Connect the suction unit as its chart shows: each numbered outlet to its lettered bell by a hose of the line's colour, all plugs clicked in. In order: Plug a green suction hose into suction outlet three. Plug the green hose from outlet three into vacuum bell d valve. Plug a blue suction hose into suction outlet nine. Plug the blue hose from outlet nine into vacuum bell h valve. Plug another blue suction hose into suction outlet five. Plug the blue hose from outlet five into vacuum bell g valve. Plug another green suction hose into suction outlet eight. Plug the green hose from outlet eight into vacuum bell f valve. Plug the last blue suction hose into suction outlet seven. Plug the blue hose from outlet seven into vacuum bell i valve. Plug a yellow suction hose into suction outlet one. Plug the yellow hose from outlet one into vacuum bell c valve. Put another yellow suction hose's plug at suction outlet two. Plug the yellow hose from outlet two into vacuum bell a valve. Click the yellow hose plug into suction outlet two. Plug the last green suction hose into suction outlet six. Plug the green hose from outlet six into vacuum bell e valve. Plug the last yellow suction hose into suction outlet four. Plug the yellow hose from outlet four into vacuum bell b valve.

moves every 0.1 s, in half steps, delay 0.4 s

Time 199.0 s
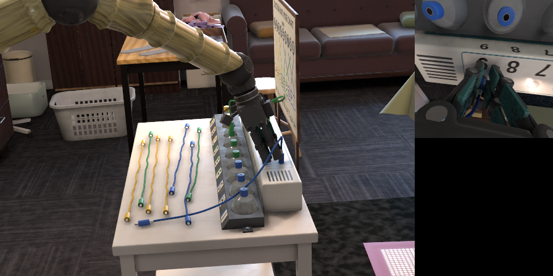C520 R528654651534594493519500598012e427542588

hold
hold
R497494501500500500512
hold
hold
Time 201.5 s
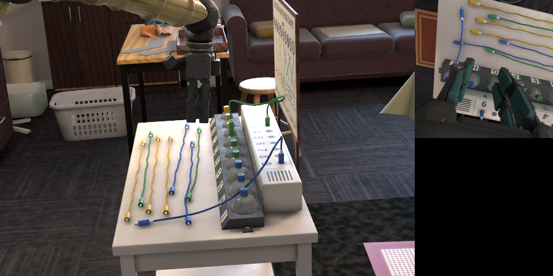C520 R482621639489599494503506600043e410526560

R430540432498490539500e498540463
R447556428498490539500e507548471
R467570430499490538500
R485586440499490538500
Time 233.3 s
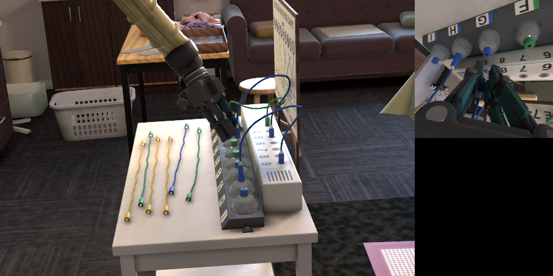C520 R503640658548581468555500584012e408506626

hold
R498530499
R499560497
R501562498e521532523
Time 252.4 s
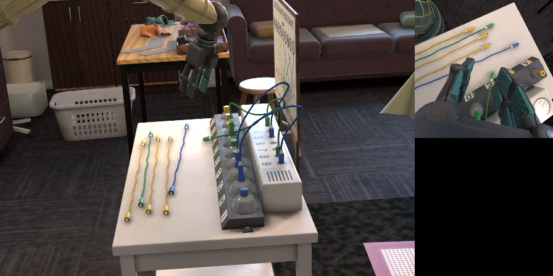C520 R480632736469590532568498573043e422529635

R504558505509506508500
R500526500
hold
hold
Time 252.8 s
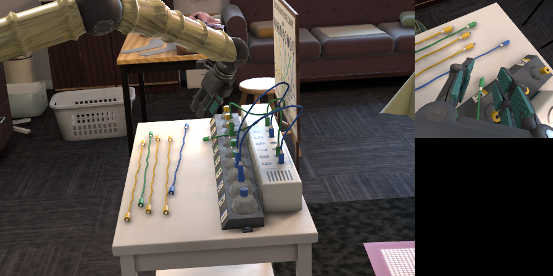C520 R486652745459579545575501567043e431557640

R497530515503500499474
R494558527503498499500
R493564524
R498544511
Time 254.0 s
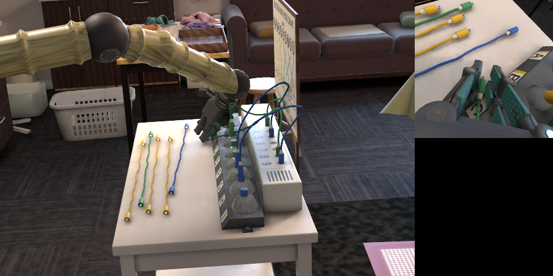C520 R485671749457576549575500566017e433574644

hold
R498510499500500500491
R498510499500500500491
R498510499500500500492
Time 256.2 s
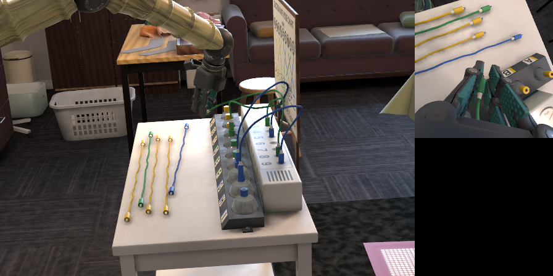C520 R484647740475592531563491577012e427544642

R514482421481482471500
R517490417482482469500
R517492417482484469500
R519494417479484469500
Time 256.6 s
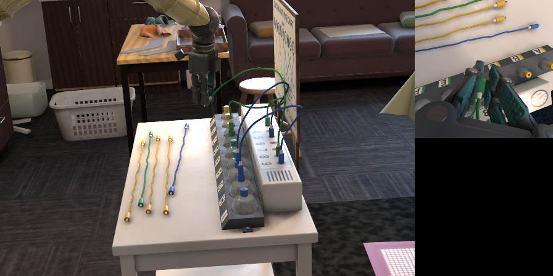C520 R486636726495599516550488586012e418524639

R524496417479484469500e457454517
R527500420482484469500e460460524
R530504419482484469500e456466540
R532510420481484468500e456476562
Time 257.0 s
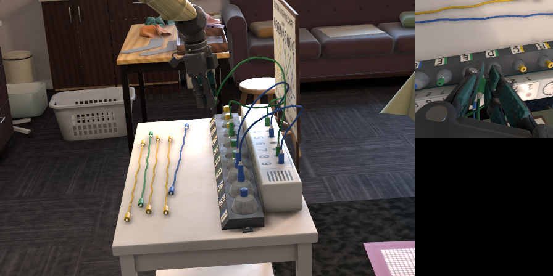C520 R490634708517599504536490593012e409510638

R534516424482486469500e459490576
R528528440489492481500
R520536456
R512528474
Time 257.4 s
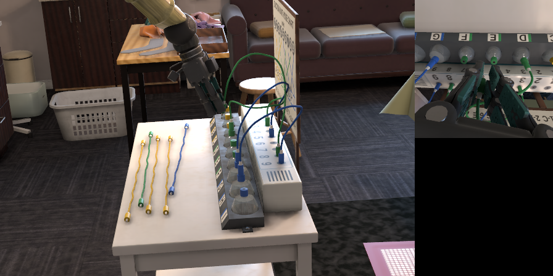C520 R496634690538592495523496597012e401501642

hold
R499498502498500499500
hold
R500500500
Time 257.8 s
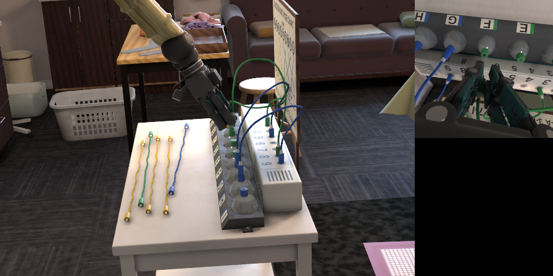C520 R501640678549587491517500598012e397502652

hold
hold
hold
R501532498501500496500
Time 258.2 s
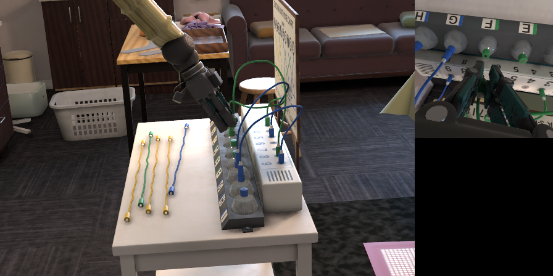C520 R501641678549587491517501598012e397503654

R502562497500500493500
R502564501
R501544503499500497500
R497528498
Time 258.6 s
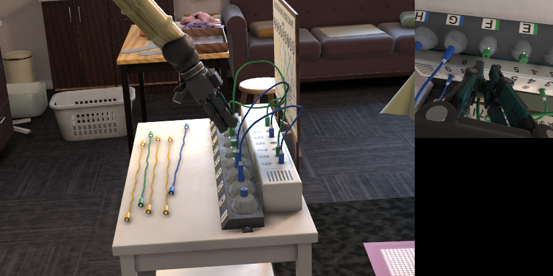C520 R502641677550586491518500598012e397503653

R498518496
R499518502
R499520502
R500522500
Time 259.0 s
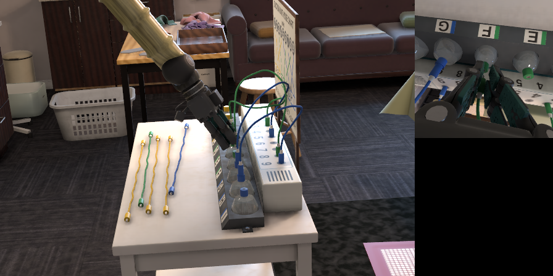C520 R502654677552585491517500598012e398511666

R498526499
R500530500
R500532500
hold
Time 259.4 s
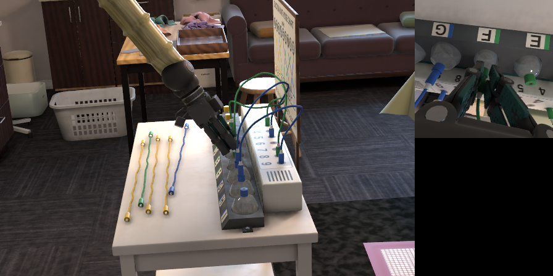C520 R502657677553585491518500598012e398514670

hold
R500514500
R499504502
hold
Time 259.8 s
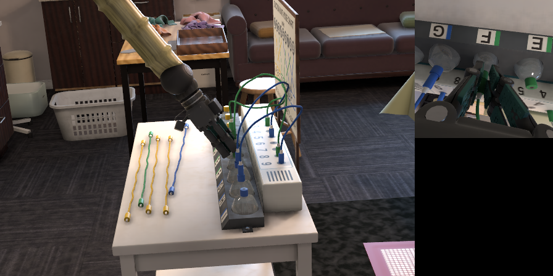C520 R502658677554583491518500598012e397517675

R498504499
hold
hold
R499504502501500503512
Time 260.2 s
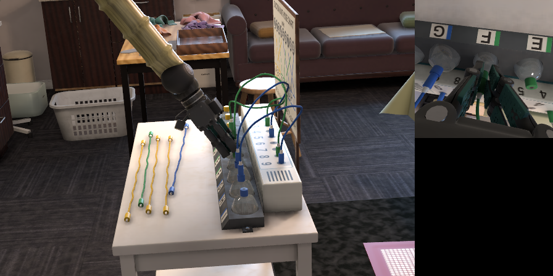C520 R502658677553584490518500598012e398516673

hold
hold
R498500499500500500500
R498498499
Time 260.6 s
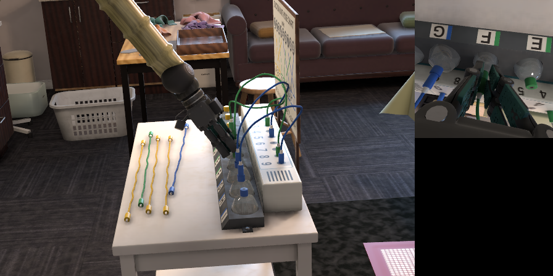C520 R502658677553584491517500598012e398515672

hold
R492484502
R472456503e473458487
R453432505499498502500e461436472
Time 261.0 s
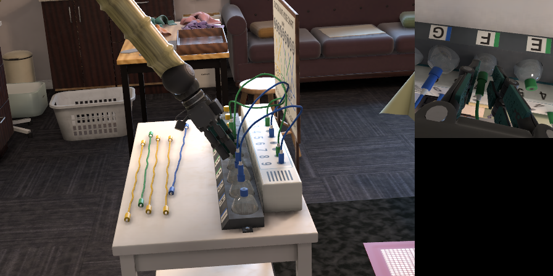C520 R502659677552585491517500598024e399515671

R444426501496496507500e464428452
R449440497489492512500e486434421
R461458493484486521500e516454390
R469470492481482526500e531474381
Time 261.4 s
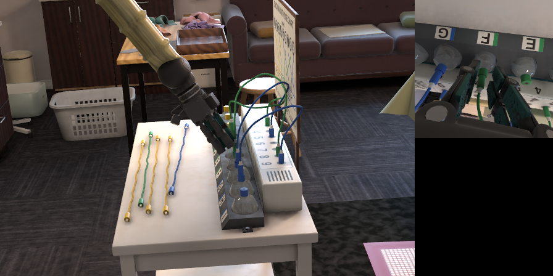C520 R498653677552585491517500599024e396511670

R472472491479480527500e535488393
R471472493479480527500e529496413
R469476492479480527500e523500433
R469480489479480527500e519506450
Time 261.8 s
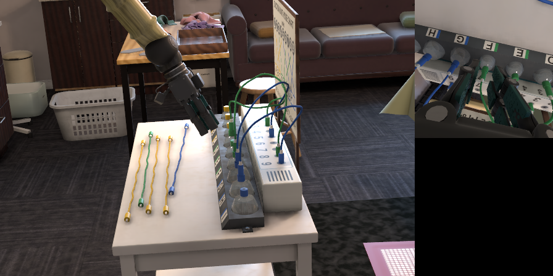C520 R488641677544589487509510599024e392498656

R470480487478482529500e517506463
R468482486478482529500
R467484488479480527500
R468486486479480527500
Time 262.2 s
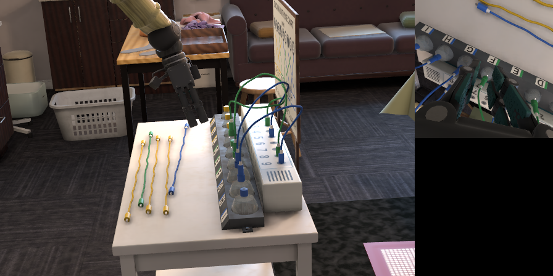C520 R481635675529593479490525596024e397496637

R468488486479482527500
R469490484478482526500
R469492484478480526500
R469496484479480527500e513516506
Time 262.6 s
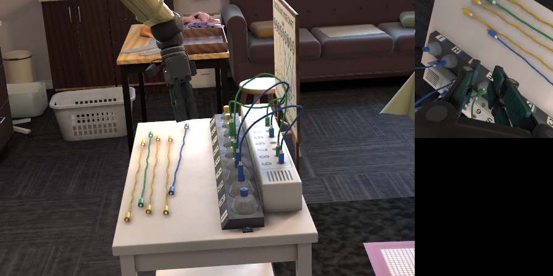C520 R475631672514593467471535589024e400497631

R472498481479480527500e514520507
R477502477478482526519e516520513
R479508477478482526500
R484514477478480526500
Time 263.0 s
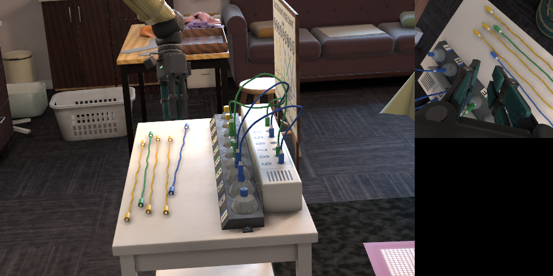C520 R468629669502589454451541577024e401499632

R492520476478480526500
R498524477478482526500
R502530479478482526500
R504532483479480524500
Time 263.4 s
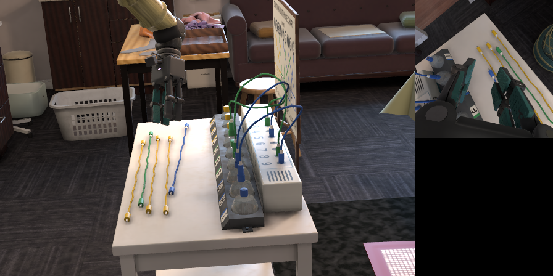C520 R463630664493580441433540562044e404503634

R506532484481480526500e527550528
R504534486481480526500e526552529
R504538491479480524500e523554537
R503538495479480524500e520556542
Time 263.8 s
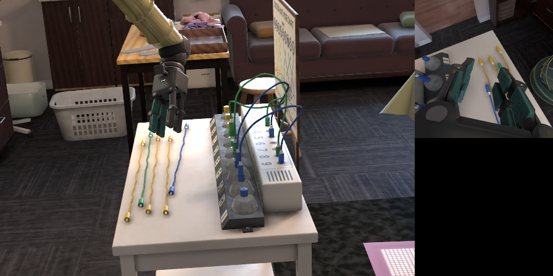C520 R463636659488567427417534545043e409510640

R503538499479480524500e518558541
R503538499479480524500
R503540499479480524500
R503542502480482523500
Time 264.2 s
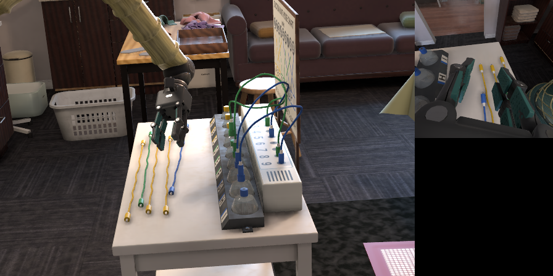C520 R464643657487553416407522528043e414521647

R502542504485486519500
R499534502491492511500
R500516500495496504500
hold
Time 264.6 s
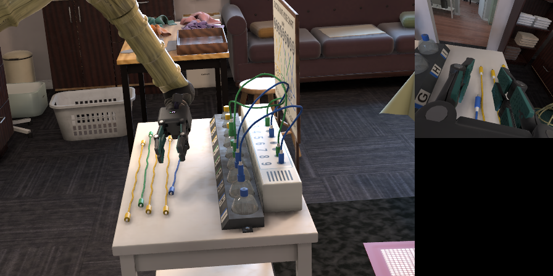C520 R465652657492538408401506512043e418534655

hold
hold
R501528524503498499477e507528512
R499554548e507552526
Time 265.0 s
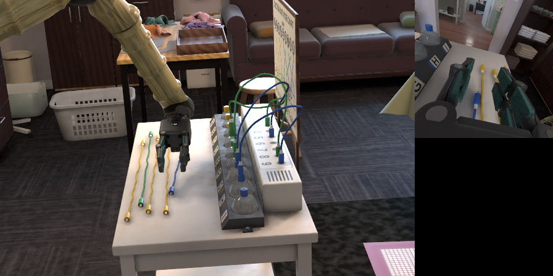C520 R465658657494531405400500506043e419542661

R498558542501498498500e506554528
R498546521
R498530503
R498522499
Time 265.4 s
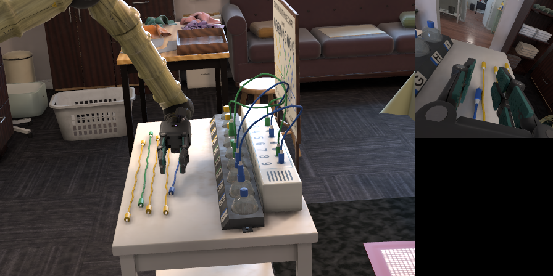C520 R465662660495532405400500505029e420544662

R498512489
R494504477
R495504461
R497506455
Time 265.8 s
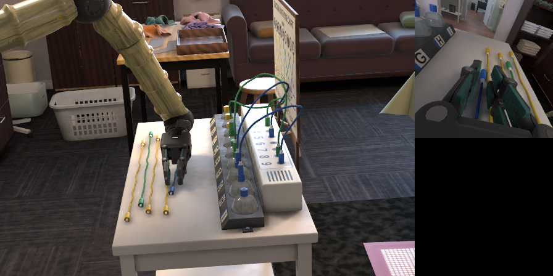C520 R465670664495532405400500505020e421554666

R498508467
R498510484500500500479
hold
Re504504493
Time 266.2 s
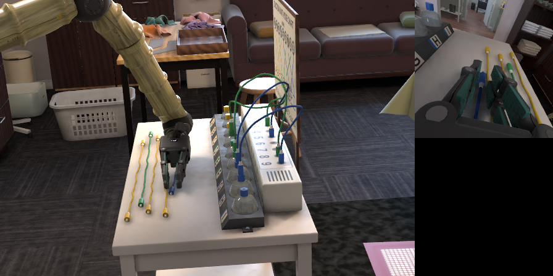C520 R464671659495532405400500505020e421553665

hold
R503510492
hold
hold
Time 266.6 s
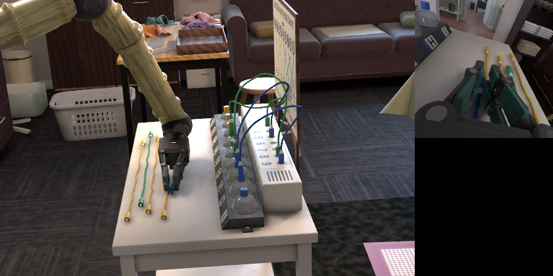C520 R464671657495532406400499505012e422552663

hold
R507480493504502493500
R510450492509506489500
R508432496514512486500e492430461
R504430501518518481500e492430451
